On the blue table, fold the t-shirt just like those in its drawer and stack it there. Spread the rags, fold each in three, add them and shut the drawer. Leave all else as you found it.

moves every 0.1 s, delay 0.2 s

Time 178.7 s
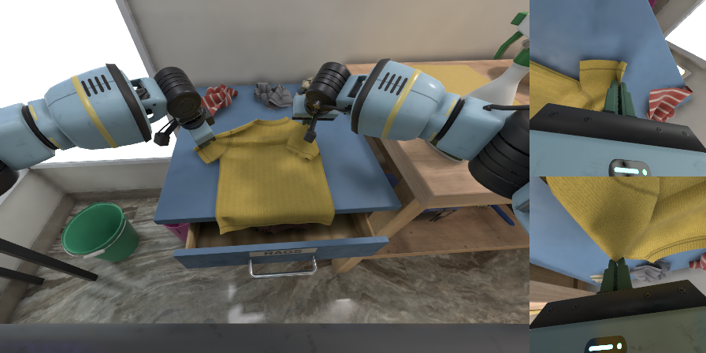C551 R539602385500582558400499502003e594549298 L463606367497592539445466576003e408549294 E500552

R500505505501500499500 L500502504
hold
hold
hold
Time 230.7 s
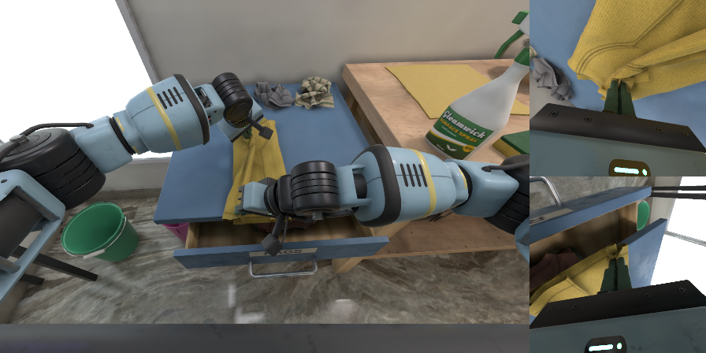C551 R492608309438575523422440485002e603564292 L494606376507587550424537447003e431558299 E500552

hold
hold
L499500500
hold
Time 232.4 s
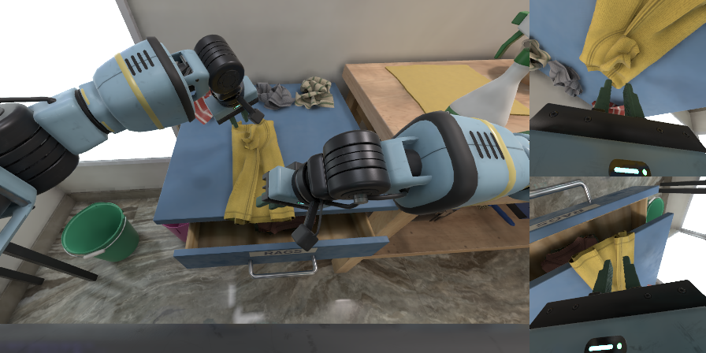C551 R510594307453585524412454490019e613548290 L489589371505589544412525459022e425547300 E500552

R531488505498503488500 L483488493497511507500
R532488506498503488500 L481490492497511507500
R533488507499503488500 L480491492497511507500
R534489509499503488500 L478493492496511507500
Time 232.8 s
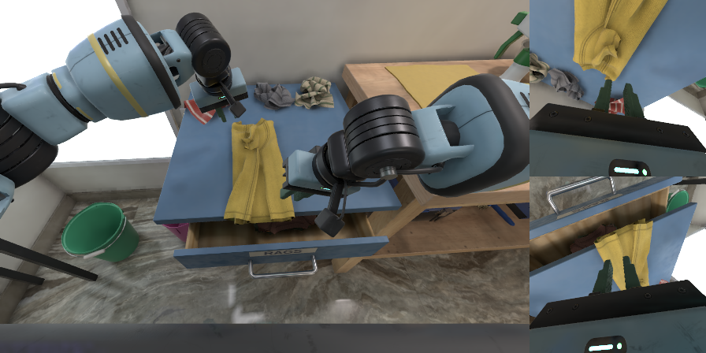C551 R521589309467591524406467494019e616541288 L483584368503592540405515472022e421544299 E500552

R534491509498503489500 L478495492497511507500e487491496
R528494508499502491500 L482497493498509506500
R520496506499501494500 L487499495498506504500
R510498503499501497500 L493500498
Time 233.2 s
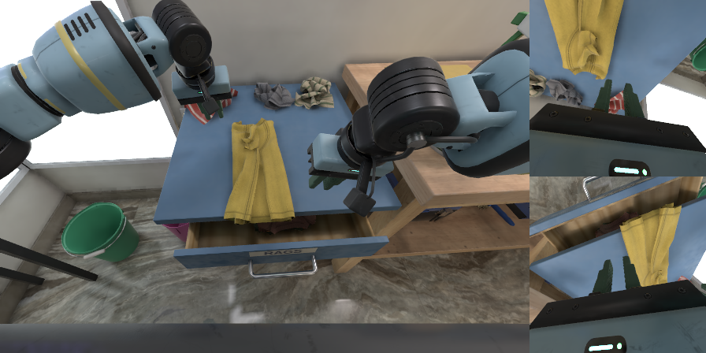C551 R536585312484596523401483499019e620536285 L474581365499593536401504487022e415541297 E500552

L497500500
hold
hold
B501500499
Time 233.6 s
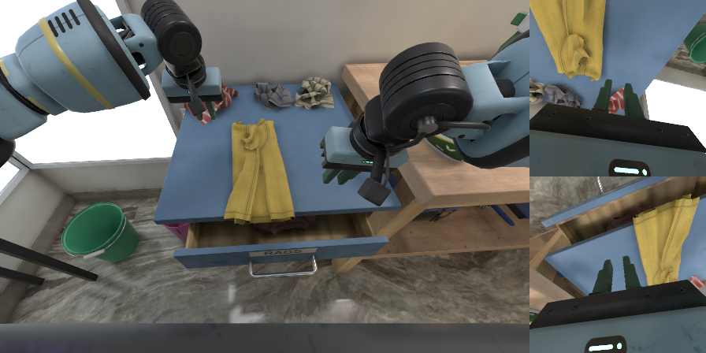C551 R541584314489597522401489501019e622534284 L470581364498594534400500493022e413540296 E500552

B509502489
L501500500 B523505471
B535508455
B541509448
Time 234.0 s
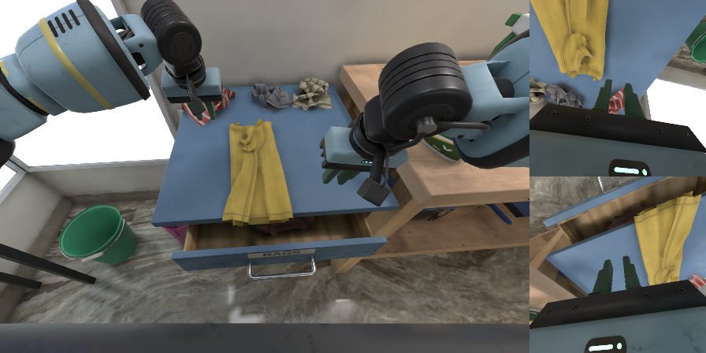C551 R541583314489597523401489501019e622535285 L470580364498594535400500493022e413541298 E500552

B537509453
R501500499 B525506468
hold
hold
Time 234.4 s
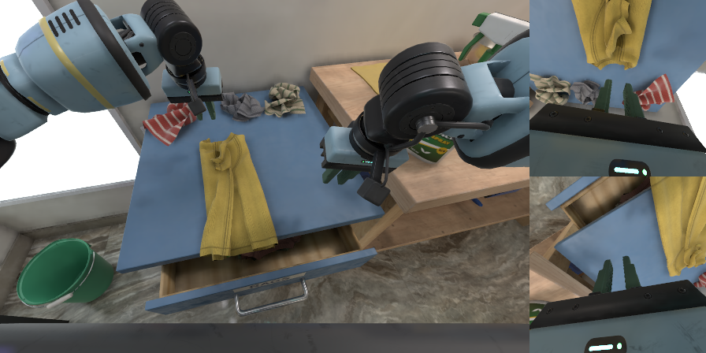C551 R541584313489597522401489501019e621534282 L470581363498594533400500493022e412540292 E500552

hold
hold
hold
hold
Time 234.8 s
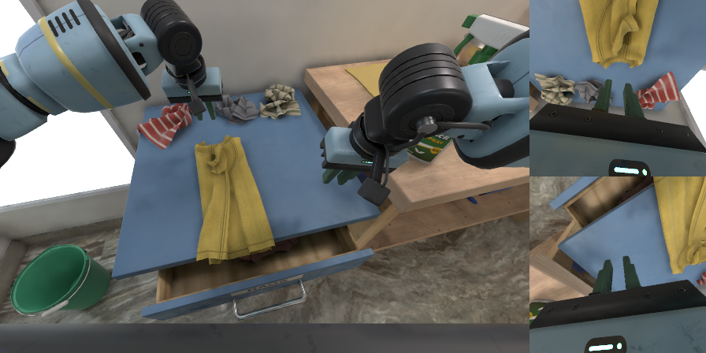C551 R541584314489597523401489501019e622535284 L470581364498594534400500493022e413540296 E500552

hold
R499500501500499500500 L500500497500504501500
R497500503500498501497 L499501496501508503500
R495500504501497502500 L498502494501512504500
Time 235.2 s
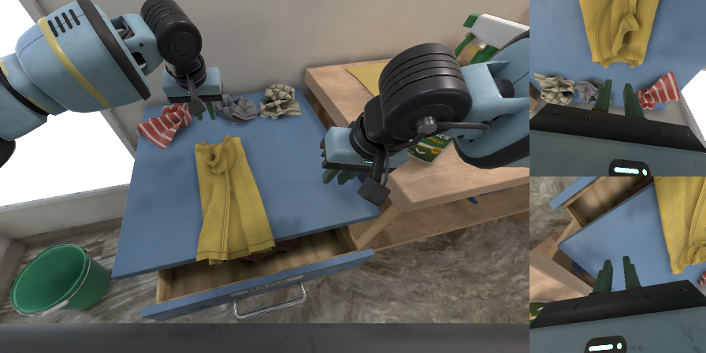C551 R541584314489597523401489500019e622535284 L470581363498594534400500495022e412540296 E500552

R494500504501497502500 L498502492501515505503
R494500505501496502500 L498503491501517505500
R494500505500496502496 L498503491502517505500
R494501506500496502500 L498504491502517506500
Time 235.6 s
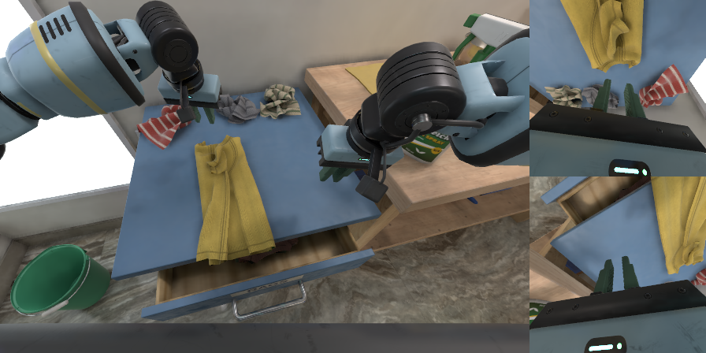C551 R539584316485596523401486495016e621535284 L469582360499593536402493516025e409541295 E500552

R493501506501496502500 L499504492501517506500
R493501506501496502500 L499504492501517505500
R493501506501497502497 L499503492502517505500e491497495
R493501506501497502500 L499504492502517506500
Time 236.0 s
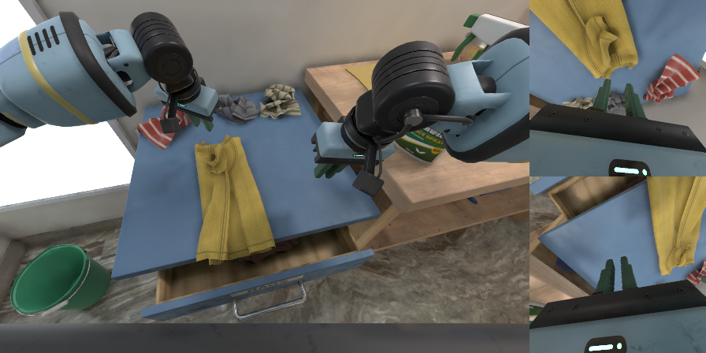C551 R536584318482596523402484490012e620536285 L469583357500592538408485537025e406541293 E500552

R493501506501496503500 L499504493501517506503
R493501507500496503500 L499506492501517505500
R493501507500496502500 L499504493501516505500
R492501507501496502500 L499505493501516505500
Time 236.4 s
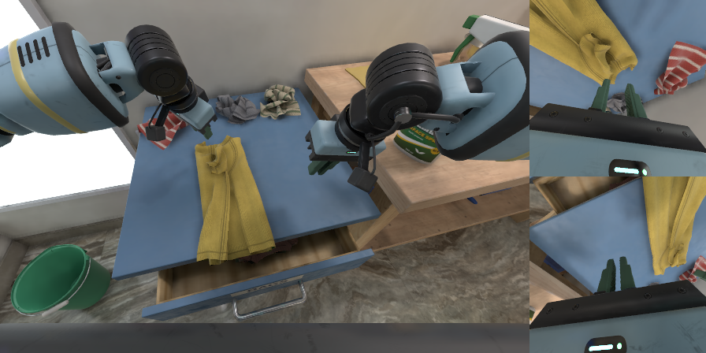C551 R533585321477595523403480485009e619538286 L468585354502592540422477558028e402541291 E500552

R492501507501497502497 L500505493502517505500
R492501507501497502500 L500506493502517505500
R492501507501496502495 L500505494501517506503
R492502508501496502500 L500505494501517506500
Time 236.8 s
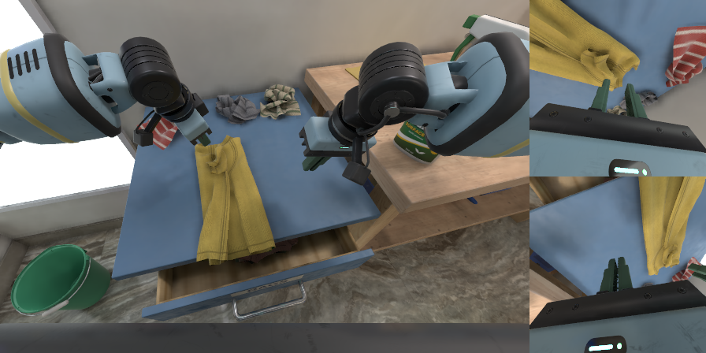C551 R530585324473594522405478479003e618539287 L468587351506591541441470575028e399542289 E500552

R492502508500496502500 L500505494502516505500e494497496
R492501508500498502500 L500506494503516505500
R492501507500499502500 L500506494505516505500
R492503508500499502500 L500507495505516505500
